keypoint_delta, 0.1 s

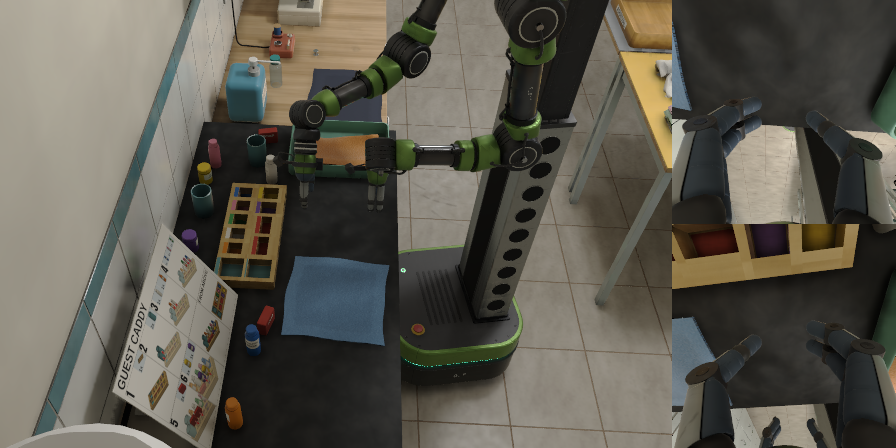R -55 1333 1310, 0 100 0, 6 0 100, 49, tips 0 -34 146, 12 32 147, -12 32 147. L 134 1333 1299, 0 100 -1, 6 1 100, 49, tips 0 34 146, 12 -33 147, -12 -33 146. Base. Camera 1416, 2 74 67, 100 -2 0

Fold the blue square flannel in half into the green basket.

R500500501500500496500500505t500500500i500500500m500500500 L500500501500500505500500496t500499500i500500500m500500500 B504519500
